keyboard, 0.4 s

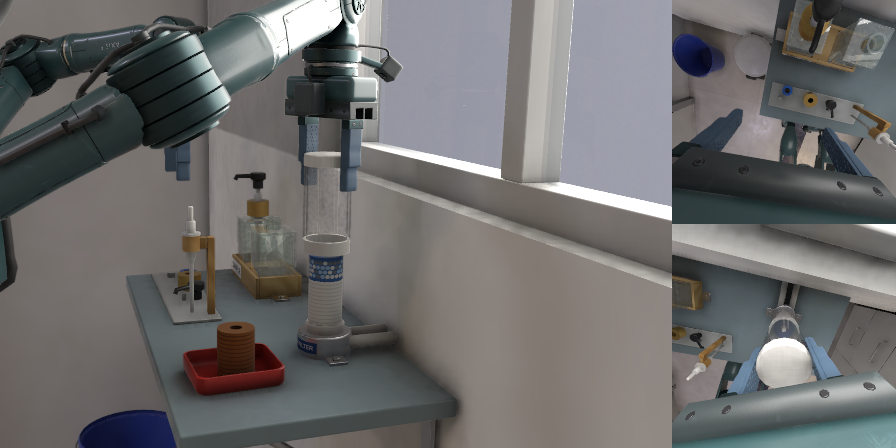R -7 118 905, -1 100 -1, 71 0 -71, 57. L -256 149 1221, 0 100 0, 35 0 -94, 110. Base. Camera 338, 0 19 98, 100 -2 0

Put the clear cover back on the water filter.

R> f56 s1 x11
